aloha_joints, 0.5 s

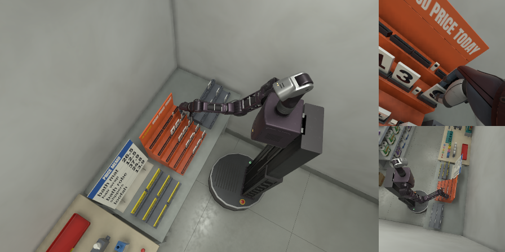R joints 20 7 -22 91 -12 -74 39, 549 -117 222, 7 -2 -100, 95 -29 7, 1, tips 13 30 104, 21 43 106, 5 45 105, -9 36 47, -18 35 43. Torso joints 874. Base. Camera 278 558 1483, 14 -42 -90, -95 -30 -1
[0.343, 0.121, -0.375, 1.588, -0.209, -1.297, 0.689, 0.01, 0.013, 0.030, 0.104, 0.021, 0.043, 0.106, 0.005, 0.045, 0.105, -0.009, 0.036, 0.047, -0.018, 0.035, 0.043, 0.874, 0.000, 0.000, 0.000]

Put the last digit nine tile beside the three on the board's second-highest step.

[0.337, 0.119, -0.377, 1.561, -0.216, -1.264, 0.698, 0.00, 0.015, 0.039, 0.101, 0.019, 0.037, 0.103, 0.005, 0.041, 0.103, -0.009, 0.036, 0.047, -0.018, 0.035, 0.043, 0.874, 0.000, 0.000, 0.000]
